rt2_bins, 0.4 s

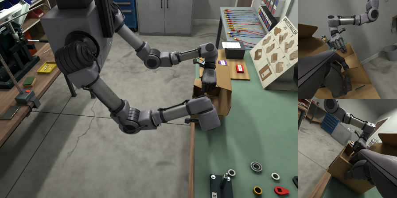R 519 -111 884, 5 27 -96, 10 96 27, 6, tips 12 45 125, 22 66 125, 5 66 124, -12 47 60, -28 41 51. L 542 80 878, -14 -25 -96, 1 97 -25, 0, tips 15 -36 108, 21 -50 110, 5 -45 63, -12 -43 56, -28 -40 51. Base. Camera 367 -829 1660, -10 73 -67, 99 9 -5

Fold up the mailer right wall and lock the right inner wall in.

0 128 128 128 128 128 128 231 126 118 130 128 131 128 128 131 129 128 129 129 128 128 128 128 128 128 128 128 128 255 126 131 129 128 125 129 128 128 128 128 128 128 128 128 128 128 128 128
